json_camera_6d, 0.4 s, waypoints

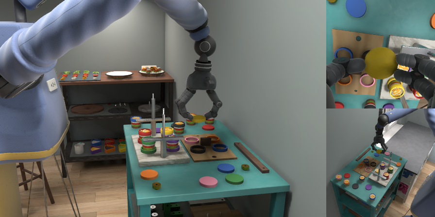R 128 35 1212, -7 96 26, -97 0 -26, 48, tips 0 -37 161, 15 34 161, -15 34 161. Base. Camera 530, 0 -96 -27
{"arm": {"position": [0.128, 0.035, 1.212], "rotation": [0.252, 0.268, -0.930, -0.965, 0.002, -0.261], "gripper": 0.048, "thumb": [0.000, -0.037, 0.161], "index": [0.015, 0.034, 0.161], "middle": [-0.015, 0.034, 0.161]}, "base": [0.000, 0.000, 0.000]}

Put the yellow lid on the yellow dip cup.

{"arm": {"position": [0.085, 0.027, 1.277], "rotation": [0.528, 0.234, -0.816, -0.847, 0.077, -0.526], "gripper": 0.033, "thumb": [0.000, -0.025, 0.158], "index": [0.015, 0.022, 0.156], "middle": [-0.015, 0.022, 0.157]}, "base": [0.000, 0.000, 0.000]}
